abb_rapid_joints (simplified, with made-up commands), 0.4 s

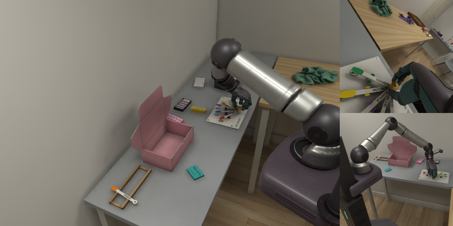R joints -2 71 -40 75 5 57 110, 505 -292 45, 1 0 -100, -68 -73 0, 17, tips 13 30 124, 23 63 125, 5 61 124, -10 42 56, -22 42 51. Torso joints 716. Base. Camera -85 689 840, 60 -53 -59, -69 -72 -5
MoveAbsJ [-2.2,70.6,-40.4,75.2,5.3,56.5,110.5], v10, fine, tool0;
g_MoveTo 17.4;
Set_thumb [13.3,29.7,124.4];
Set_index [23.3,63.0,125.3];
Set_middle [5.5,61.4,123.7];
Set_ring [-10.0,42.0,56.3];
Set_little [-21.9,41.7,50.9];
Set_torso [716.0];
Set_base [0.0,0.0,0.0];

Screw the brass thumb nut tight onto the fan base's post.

MoveAbsJ [12.9,80.4,-40.0,47.7,25.4,94.8,149.8], v300, fine, tool0;
g_MoveTo 2.8;
Set_thumb [18.3,51.9,116.4];
Set_index [21.6,52.3,121.8];
Set_middle [5.5,56.3,121.7];
Set_ring [-10.5,41.5,56.9];
Set_little [-21.3,40.9,51.7];
